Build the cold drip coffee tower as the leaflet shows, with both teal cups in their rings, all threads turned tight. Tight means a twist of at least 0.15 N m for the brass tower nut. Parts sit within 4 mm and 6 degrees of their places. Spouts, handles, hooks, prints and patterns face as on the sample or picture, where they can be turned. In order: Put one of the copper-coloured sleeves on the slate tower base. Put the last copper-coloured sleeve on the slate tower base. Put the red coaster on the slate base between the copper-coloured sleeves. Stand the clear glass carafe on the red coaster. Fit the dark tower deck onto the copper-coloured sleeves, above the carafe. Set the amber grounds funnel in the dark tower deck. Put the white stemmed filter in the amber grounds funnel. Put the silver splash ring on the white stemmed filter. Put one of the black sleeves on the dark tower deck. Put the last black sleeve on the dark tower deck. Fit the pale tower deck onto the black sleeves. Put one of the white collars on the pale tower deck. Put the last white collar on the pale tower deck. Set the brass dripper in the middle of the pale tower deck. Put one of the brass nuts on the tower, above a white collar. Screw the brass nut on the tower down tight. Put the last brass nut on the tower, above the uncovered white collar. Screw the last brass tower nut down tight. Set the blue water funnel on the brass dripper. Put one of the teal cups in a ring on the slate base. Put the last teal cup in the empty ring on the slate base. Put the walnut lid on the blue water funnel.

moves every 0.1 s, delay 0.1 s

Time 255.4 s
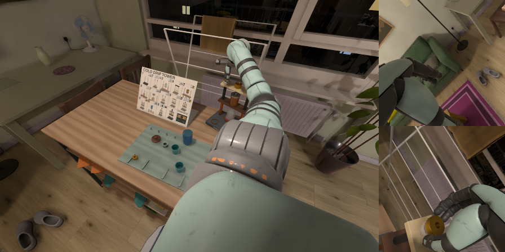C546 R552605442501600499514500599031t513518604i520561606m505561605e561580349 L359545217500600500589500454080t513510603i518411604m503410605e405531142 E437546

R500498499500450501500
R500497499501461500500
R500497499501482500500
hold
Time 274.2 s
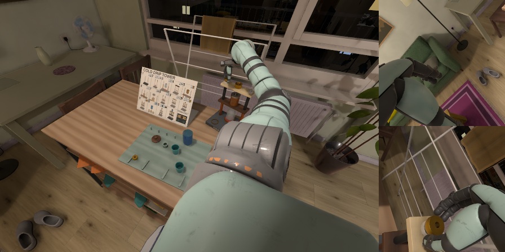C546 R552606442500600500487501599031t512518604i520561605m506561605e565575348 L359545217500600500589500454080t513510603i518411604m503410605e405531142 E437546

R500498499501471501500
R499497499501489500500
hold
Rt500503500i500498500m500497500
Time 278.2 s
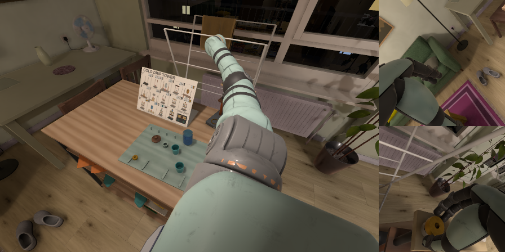C546 R552606442500600500596500527031t513517605i520561605m505561605e539568361 L359545217500600500589500454080t513510603i518411604m503410605e405531142 E437546

R501498498500460500500
R502498497500452500500
R502497497500451501500
R501497497500450501500
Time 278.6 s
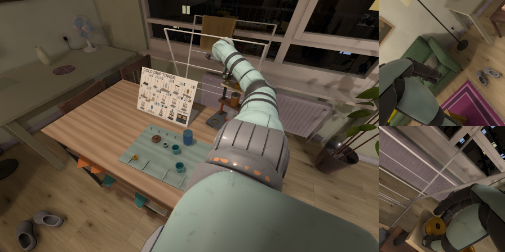C546 R552606442501600500573500569031t513517605i520561605m505561605e556572354 L359545216500600500589500454080t513510603i518411604m503410605e406531142 E437546

R500497499500450501500
R499498500500450500500
R499498500501450500500
R501498499501450500500
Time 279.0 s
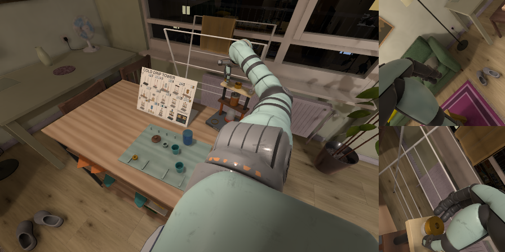C546 R552606442500600499496501600032t513517605i520561605m505561605e566573348 L359545217500600500589500454080t513510603i518411604m503410605e405531142 E437546

R501498499501454500500
R500498499501471500500
hold
hold
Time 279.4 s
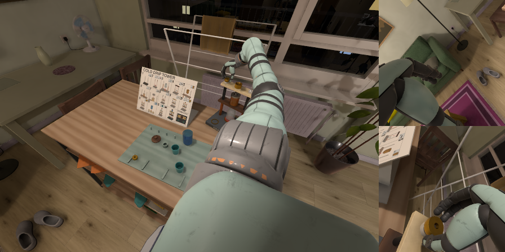C546 R552606442499600501445499584032t513517605i520561605m505561605e561572352 L359545217500600500589500454080t513510603i518411604m503410605e405531142 E437546

Rt500504500i500497500m500497500
R501498497500500500500t500506500i500495500m500495500
Ri500495500m500495500
R500498499t500500499i500495500m501495500
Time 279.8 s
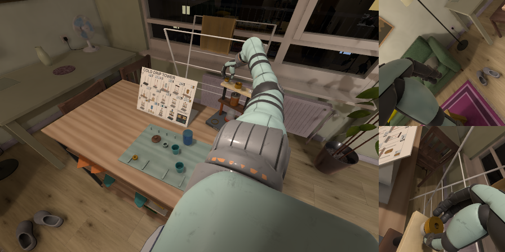C546 R552606442500600501445499584025t513520605i520558605m505558606e561571352 L359545217500600500589500454080t513510603i518411604m503410605e405531142 E437546

Rt500501500i500499500m500499500
Rt500507499i499498500m500498499
Rt501512498i499497499m500497498
Rt501514497i499496499m500495498
R500498499500503500500
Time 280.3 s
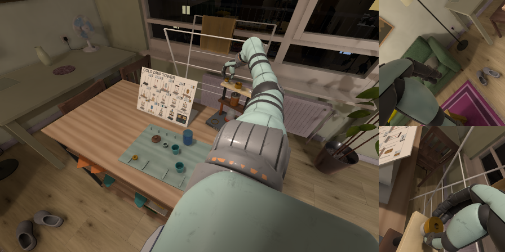C546 R552606442500600501445499584023t513521605i520556606m505556605e561571352 L359545217500600500589500454080t513510603i518411604m503410605e405531142 E437546

R500498499500517500500i499494499m500494498
R500498499500533500500
R501498499500540500500
R500498499500541500500e507499495
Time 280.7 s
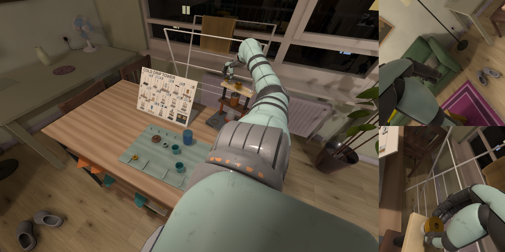C546 R552606442500600500469500595022t513522605i520555606m506556605e565573349 L359545217500600500589500454080t513510603i518411604m503410605e405531142 E437546

R500499499500541500500
R500499499500541501500
R500498499500542501500
R500498499501542500500
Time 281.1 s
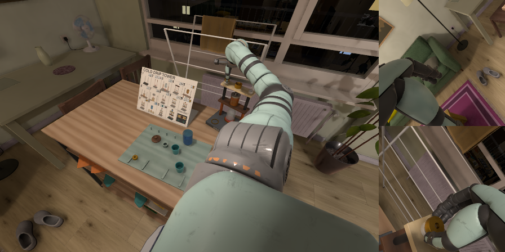C546 R552606442500600500530500596022t513522605i520556606m506556605e566571349 L359545217500600500589500454080t513510603i518411604m503410605e405531142 E437546

R500498499501542500500
R500498499500541500500
R501498499500541500500
R501498499500539500500t501509498i500496499m499495499
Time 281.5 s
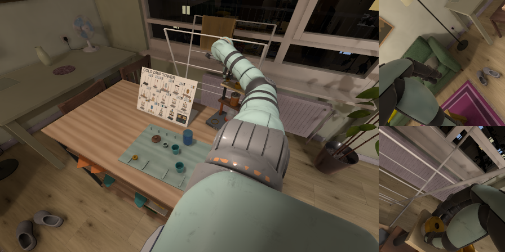C546 R552606442500600500580500560022t513522605i520555606m506556605e554570356 L359545217500600500589500454080t513510603i518411604m503410605e405531142 E437546

R500498498500524500500t500503500i500499500m500498500
R500498498500508500500t501500500i500501500m500501500
Rt500499500i499501500m500501500
Rt501498500i500502500m500502500
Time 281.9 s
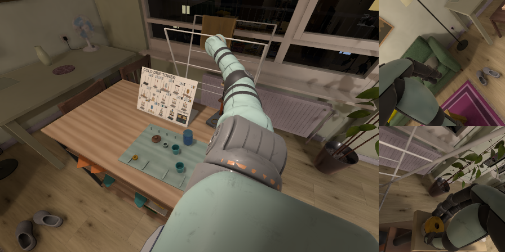C546 R553606442501600500597500526024t512521605i520556606m506557606e540567361 L359545216500600500589500454080t513510603i518411604m503410605e406531142 E437546

Rt501498500i500503500m500502500
Rt500496500i500504500m500504500
hold
Rt500499499i500503499m500501499
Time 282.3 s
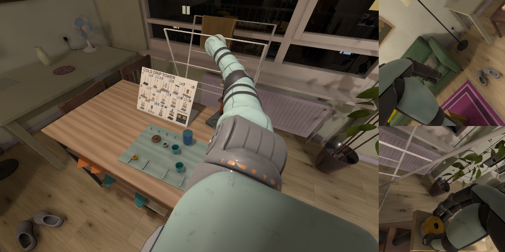C546 R552606442500600500596500526029t513518605i520559606m505560606e540567362 L359545217500600500589500454080t513510603i518411604m503410605e405531142 E437546

Ri500501499
hold
hold
hold
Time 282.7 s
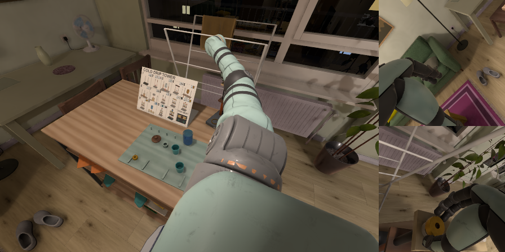C546 R552606442500600500596500526032t513517604i520561605m505561605e540567361 L359545217500600500589500454080t513510603i518411604m503410605e405531142 E437546

hold
hold
R500498499500487500500
R500498498500473500500
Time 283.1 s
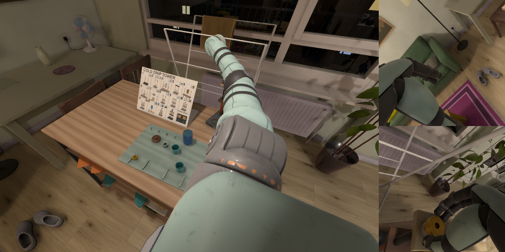C546 R552606442500600500596500529032t513517604i520561605m505561605e540567361 L359545217500600500589500454080t513510603i518411604m503410605e405531142 E437546

R502498497500468500500
R502497497500468501500
R501497498500468501500
R500498499500468501500
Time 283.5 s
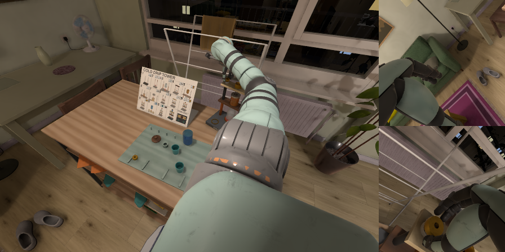C546 R552606442500600500572500570032t513517604i520561605m505561605e556569355 L359545216500600500589500454080t513510603i518411604m503410605e405531142 E437546

R499499499500468500500
R499498499501468500500
R501498499500468501500
R501498499500470500500
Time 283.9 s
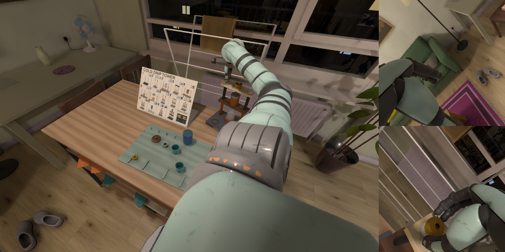C546 R552606442500600500531500595032t513517604i520561605m505561605e565571349 L359545217500600500589500454080t513510603i518411604m503410605e405531142 E437546

R501499498501481500500
hold
R500498499
Rt500502500i500498500m500498500
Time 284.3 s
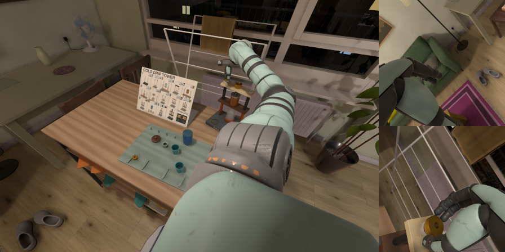C546 R552606442500600501508499600032t513517604i520561605m505561605e567572347 L359545217500600500589500454080t513510603i518411604m503410605e405531142 E437546

Rt500504500i500496500m500496500
Rm500496500
Rt500504500i500496500m500496500
Rt500498500i500496500m500496500
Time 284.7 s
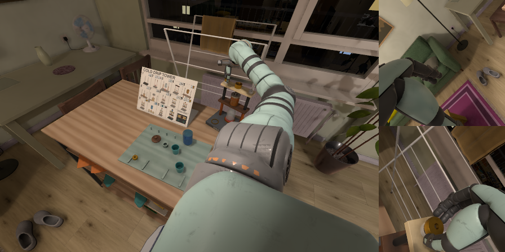C546 R552606442500600501508499600026t513519604i520558605m505557605e568572347 L359545217500600500589500454080t513510603i518411604m503410605e405531142 E437546

Rt500498500i500496500m500501500
Rt500506499i500498500m500498499
Rt502520495i499493498m499492497
Rt502525493i498490497m499489496
hold
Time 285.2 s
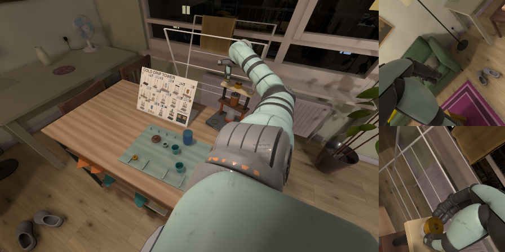C546 R552606442500600501508499600023t513520604i520555605m505555605e567572347 L359545217500600500589500454080t513510603i518411604m503410605e405531142 E437546

R500498499500502500500t502523492i499488496m500489496
R500498499500511500500t503523492m500488496
R500499499500520500500t503524492
R500499499500524500500t503524491i498488496m500488495
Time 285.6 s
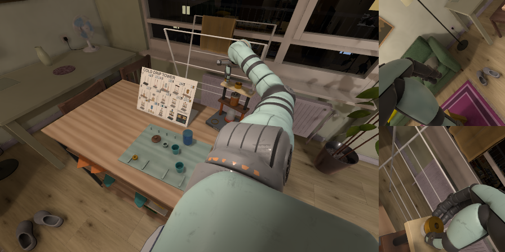C546 R552606442500600500515500599021t512522604i521555605m505555605e567572348 L359545217500600500589500454080t513510603i518411604m503410605e405531142 E437546

R500499499500525500500t504526490i497487495m500487494
R500499499500525500500t504529488i497485495m499485493
R500499499500525500500t505531487i497484494m499484493
R500499499500525500500
